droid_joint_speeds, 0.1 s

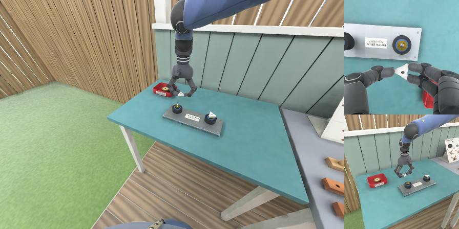R joints 131 9 -118 101 -62 35 105, 710 80 108, 1 -1 -100, 26 97 0, 28, tips 0 -27 158, 15 24 160, -15 23 160. Torso joints 450. Camera 138 15 454, 74 15 -65, 20 -98 0

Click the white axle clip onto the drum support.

[0.01, 0.03, 0.15, 0.31, 0.03, -0.10, 0.32, 0.91, 0.000, 0.000, 0.000, 0.000, 0.000, 0.000, 0.000, 0.000, 0.000, -0.003]
